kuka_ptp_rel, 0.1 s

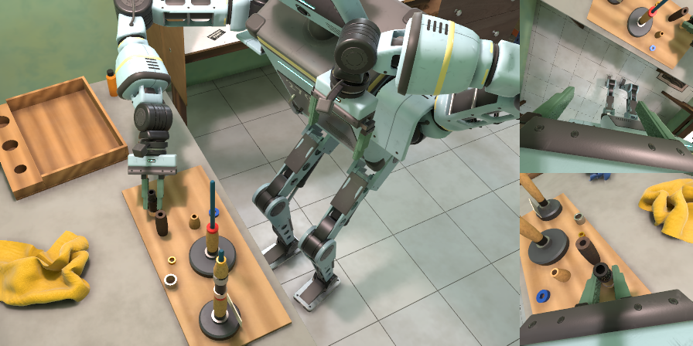R joints 126 40 -116 110 -124 27 -139, 564 -75 54, 45 55 -71, 78 -63 0, 21. L joints 25 137 48 126 -32 85 -123, 299 210 356, 0 0 -100, 0 -100 0, 110. Torso joints 359. Base. Camera 920 620 1061, -47 -46 -75, -75 66 7

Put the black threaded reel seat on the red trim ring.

R: PTP_REL {A1 2.72, A2 -0.20, A3 -0.26, A4 0.85, A5 2.92, A6 0.65, A7 -0.57}
R: GRIP(0.4)
L: PTP_REL {A1 -0.10, A2 -0.03, A3 -0.08, A4 0.13, A5 -0.09, A6 -0.14, A7 0.02}
SET_torso({t1 0.9})
